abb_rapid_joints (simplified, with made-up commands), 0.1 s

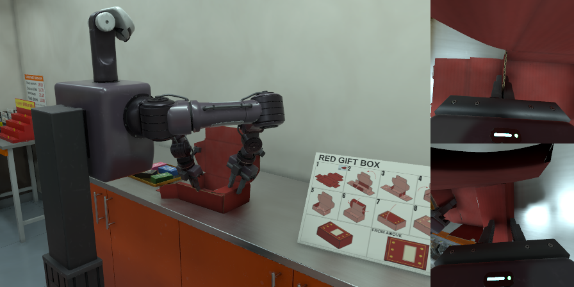R joints 93 38 -110 91 -55 16 142, 513 -98 82, -2 38 -93, 6 -92 -38, 34. L joints 88 35 -116 99 -52 -26 151, 534 143 18, 40 1 -92, 2 -100 0, 2. Torso joints 838. Base. Camera -594 -1089 620, 69 68 -24, 70 -72 -2
T_ROB_R: MoveAbsJ [93.3,37.7,-110.1,90.8,-54.5,16.3,142.4], v10, fine, tool0;
T_ROB_R: g_MoveTo 34.0;
T_ROB_L: MoveAbsJ [88.2,34.8,-116.1,98.6,-52.1,-26.1,150.8], v10, fine, tool0;
T_ROB_L: g_MoveTo 2.5;
Set_torso [838.2];
Set_base [0.0,0.0,0.0];

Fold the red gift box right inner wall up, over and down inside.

T_ROB_R: MoveAbsJ [96.1,26.3,-112.6,87.1,-64.7,10.3,148.4], v500, fine, tool0;
T_ROB_R: g_MoveTo 31.9;
T_ROB_L: MoveAbsJ [86.9,34.5,-117.1,97.8,-50.1,-26.5,149.4], v150, fine, tool0;
T_ROB_L: g_MoveTo 0.2;
Set_torso [836.6];
Set_base [-0.1,0.0,0.0];
